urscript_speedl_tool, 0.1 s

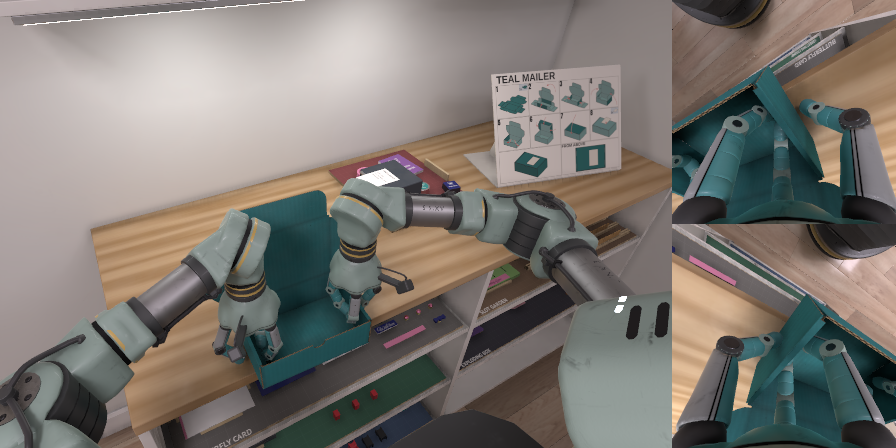R 46 620 529, -1 100 1, -87 0 -50, 2, tips 0 -10 143, 5 6 143, -6 6 142. L -119 619 442, 1 100 0, -88 1 -48, 25, tips 0 29 147, 11 -12 150, -12 -12 149. Base. Camera 650, 2 62 79, 100 -3 0

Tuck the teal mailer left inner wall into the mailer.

speedl(in_tool([0.000, 0.000, 0.000, 0.00, 0.00, 0.00]), a=5) # right
rq_move(223) # right
set_thumb([0.000, 0.000, 0.000]) # right
set_index([0.000, 0.000, 0.000]) # right
set_middle([0.000, 0.000, 0.000]) # right
speedl(in_tool([0.000, 0.000, 0.000, 0.00, 0.00, 0.00]), a=5) # left
rq_move(239) # left
set_thumb([0.000, 0.000, 0.000]) # left
set_index([0.000, 0.000, 0.000]) # left
set_middle([0.000, 0.000, 0.000]) # left
set_base([0.000, 0.000, 0.00])
